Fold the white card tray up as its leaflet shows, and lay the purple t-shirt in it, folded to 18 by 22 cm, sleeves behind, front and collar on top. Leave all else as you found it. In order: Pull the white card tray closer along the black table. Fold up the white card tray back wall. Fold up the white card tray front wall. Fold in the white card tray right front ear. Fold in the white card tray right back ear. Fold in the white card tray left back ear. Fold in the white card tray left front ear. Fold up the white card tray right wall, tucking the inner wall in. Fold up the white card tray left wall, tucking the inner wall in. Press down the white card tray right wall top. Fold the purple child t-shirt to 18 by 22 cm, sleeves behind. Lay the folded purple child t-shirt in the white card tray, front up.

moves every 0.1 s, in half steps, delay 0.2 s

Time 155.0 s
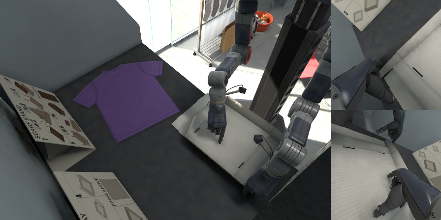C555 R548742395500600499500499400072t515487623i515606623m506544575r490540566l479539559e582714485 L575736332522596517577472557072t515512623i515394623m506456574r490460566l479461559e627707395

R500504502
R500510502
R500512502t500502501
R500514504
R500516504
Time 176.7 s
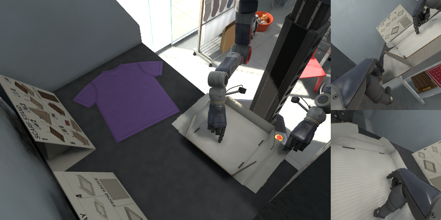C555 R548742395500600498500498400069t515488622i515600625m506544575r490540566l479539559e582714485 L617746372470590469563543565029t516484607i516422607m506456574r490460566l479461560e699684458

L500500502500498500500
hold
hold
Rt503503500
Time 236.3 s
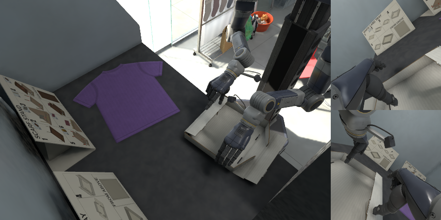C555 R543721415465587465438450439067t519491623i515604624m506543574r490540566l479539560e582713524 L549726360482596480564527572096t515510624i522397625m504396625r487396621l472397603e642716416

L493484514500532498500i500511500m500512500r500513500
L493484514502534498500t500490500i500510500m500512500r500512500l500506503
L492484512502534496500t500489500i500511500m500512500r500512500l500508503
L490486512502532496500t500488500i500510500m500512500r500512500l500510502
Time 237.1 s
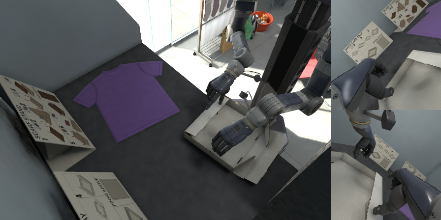C555 R543721415465587465438450439067t519491623i515604624m506543574r490540566l479539560e582713524 L545720366481598490591522536042t515482625i521424626m504425625r488426621l473417609e639715411

L491486514502532498500i500502500m500501500l500505500
L489490516502532498500t500494498i500506499m500504499l500503500
L487494523502532498500t500498500i500501500m500501500
L485496527500532498500t500499500
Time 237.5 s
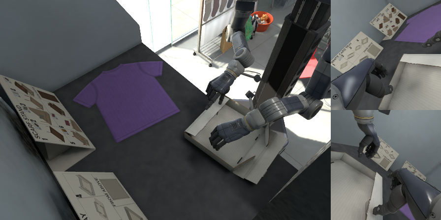C555 R543721415465587465438450439067t519491623i515604624m506543574r490540566l479539560e582713524 L543717370482598498598518510029t515476624i521432626m504431625r488431621l473428609e634712403

L481500531500534498500
L479502533500534498500
L479502533500532498500
L479502533500532498500
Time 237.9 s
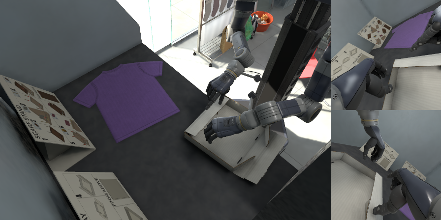C555 R543721415465587465438450439067t519491623i515604624m506543574r490540566l479539560e582713524 L539717376483599502598517487028t515475624i521432626m504432625r488431621l473429609e632710400

L479502535500532498500
L479502535500532500500
L479504533500532500500
L479504533500532498500
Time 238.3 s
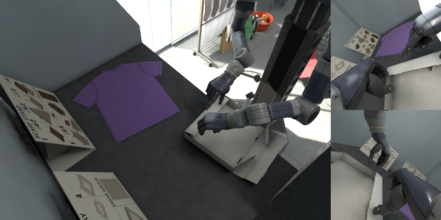C555 R543721415465587465438450439067t519491623i515604624m506543574r490540566l479539560e582713524 L534718383486599505592515463028t515475624i521432626m504432625r488431621l473429609e627707395

L479504533500532498500
L481506535500532500500
L483510537500522500500
L486514539500512500500
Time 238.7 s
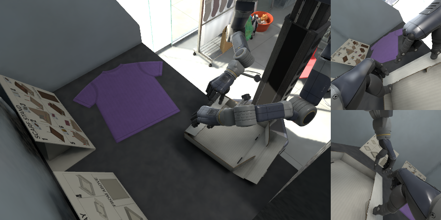C555 R543721415465587465438450439067t519491623i515604624m506543574r490540566l479539560e582713524 L530719391489599508580514441028t515475624i521432626m504432625r488431621l473429609e621703392

L488518539
L490520538
L495512524
hold
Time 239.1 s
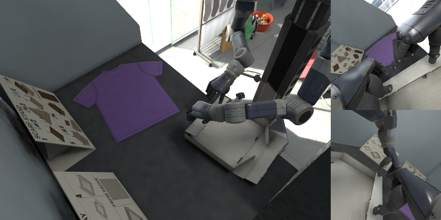C555 R543721415465587465438450439067t519491623i515604624m506543574r490540566l479539560e582713524 L526722399490599509575514435028t515475624i521432626m504432625r488431621l473429609e618703392

R500504500
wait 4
L502498500
hold
hold
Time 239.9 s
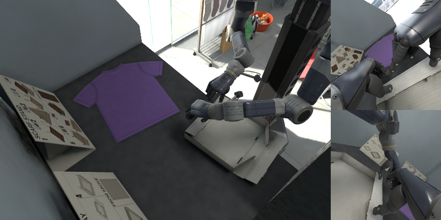C555 R543721415465587465438450439068t519491623i515604624m506543574r490540566l479539560e582713524 L526723401489599509575514435028t515475624i521432626m504432625r488431621l473429609e618703394

hold
hold
hold
Rt500501500
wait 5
Rt499501500
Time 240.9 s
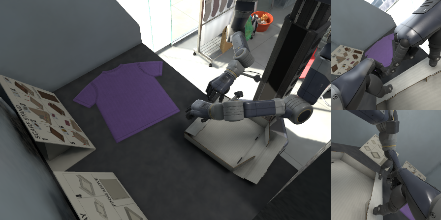C555 R543721415465587465438450439067t519491622i515604624m506543574r490540566l479539560e582713524 L526723401489599509575514435028t515475624i521432626m504432625r488431621l473429609e618703394

Rt501500500
Rt500500501
hold
Rt496501500
Rt498501499
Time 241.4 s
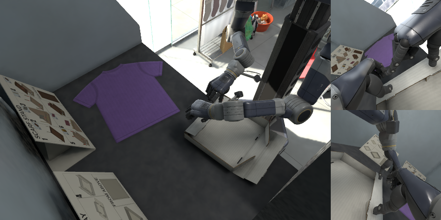C555 R543721415465587464439450439067t519491623i515604624m506543574r490540566l479539560e582713524 L526723401489599509575514435028t515475624i521432626m504432625r488431621l473429609e618703394

Rt499500500
Rt499500500
hold
Rt501500500
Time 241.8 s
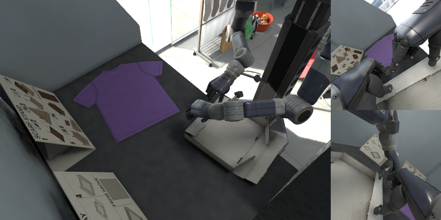C555 R543721414465587464438450439067t517492623i515604624m506543574r490540566l479539560e582713524 L526723401489599509575514435028t515475624i521432626m504432625r488431621l473429609e618703394

Rt499500500
Rt502500500
Rt499500500
hold
Rt499500500
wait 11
Rt502500500
Rt500501500 L500500500
L500506500
Rt501500500 L500512502
L502516504
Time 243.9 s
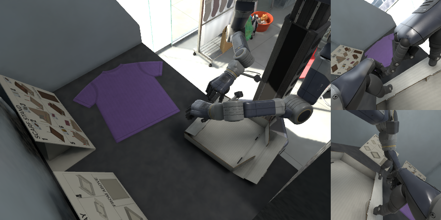C555 R543721415465587465438450439067t518492623i515604624m506543574r490540566l479539560e582713524 L526724401489599509575514435028t515475624i521432626m504432625r488431621l473429609e618703394

Rt499500500 L502514502
Rt501500500
Rt498500500
Rt501500500
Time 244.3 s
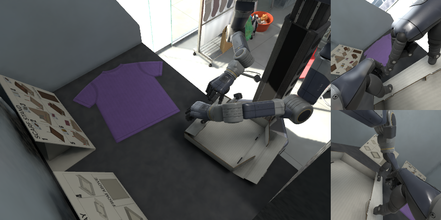C555 R543721415465587464439450439067t518492623i515604624m506543574r490540566l479539560e582713524 L526726401489599509575514435027t515474624i521432626m504432625r488431621l473429609e618704394

Rt498500500
hold
Lt499501500
Rt502500500
Rt501500500
R500502502500500500500t498500500
Rt501500500
Rt500499500
Rt497500500
Rt501499500
R504496504t501499500
R512484508t498500500 L500504502t499501501
R519478513t499498500 L500506502
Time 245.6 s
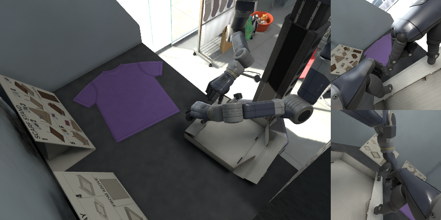C555 R543721415465587465438450439066t517493623i515604624m506543574r490540566l479539560e582713524 L526726401489599509575514435027t515474624i521432626m504432625r488431621l473429609e618704394

R523484521502496500500t499496500 L502508502
R525492525502494498500 L502510500
R527500527502494498500 Lt498502500
R529504529502494498500t499499500
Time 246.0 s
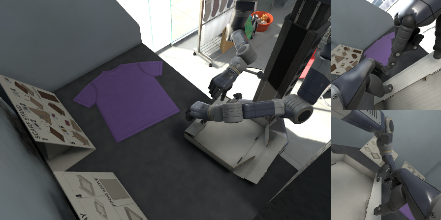C555 R546718417465587465439450438068t516490623i515604624m506543574r490540566l479539560e582713527 L526726401489599509575514435027t515474625i521432626m504432625r488431621l473429609e618704395

R529508529502494498500
R525512525
R521520521
R517526517500498500500
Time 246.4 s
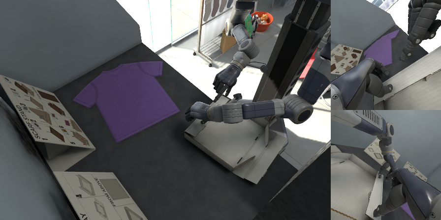C555 R552719424468588464441452435071t515488623i515604624m506543574r490540566l479539560e583710535 L526727401489599509575514435028t515475625i521432626m504432625r488431621l473429609e618704395

R512532512
R506530506
R498516498
R494502494
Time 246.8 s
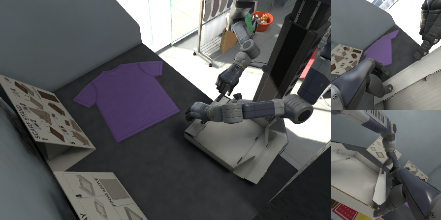C555 R556724427469588464442452434071t515488623i515604624m506543574r490540566l479539560e583707541 L526727401489599509575514435028t515475625i521432626m504432625r488431621l473429609e618704395

R494498492
R494500492 Lt497501500
R494500492
R494498492
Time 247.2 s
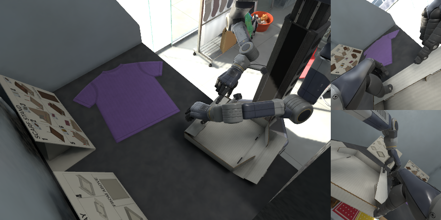C555 R555726426469588464442453434071t515487623i515604624m506543574r490540566l479539560e583707540 L526727401490599509575514435028t515475625i521432626m504432625r488431621l473429609e618704395

R494500492t500503501
R494500494t500505502
R496500496500500500500 Lt499502500
R498500498t501508503
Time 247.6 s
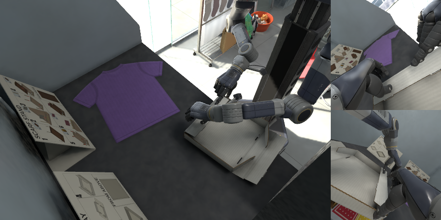C555 R554726425469588464442453434075t515484621i515604624m506543574r490540566l479539560e583708539 L526727401489599509575514435027t514474624i521432626m504432625r488431621l473429609e618704395

Rt501509503 Lt500502500
Rt501510503
Lt501502500
Rt500509503
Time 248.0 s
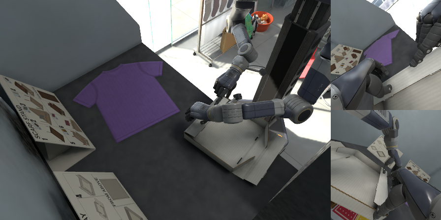C555 R553726424470589465442453433074t515484622i515604624m506543574r490540566l479539560e583708538 L525727401489599509575514435028t513475624i521432626m504432625r488431621l473429609e618704395

Rt500509503 Lt502502501
Lt503502501
Lt503503501i500499500m500499500r500499500l500499500
L502506502t504504501i500498500m500498500r500498500
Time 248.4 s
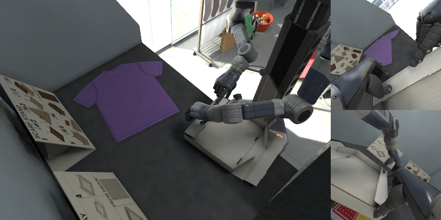C555 R553726424470588465442453433072t515486623i515604624m506543574r490540566l479539560e583708538 L525727401489599509575514435028t513475624i521432626m504432625r488431621l473429609e618704395

Rt500509502 L502510502
L502514502t504504501
L502516502t504504501
L502516502
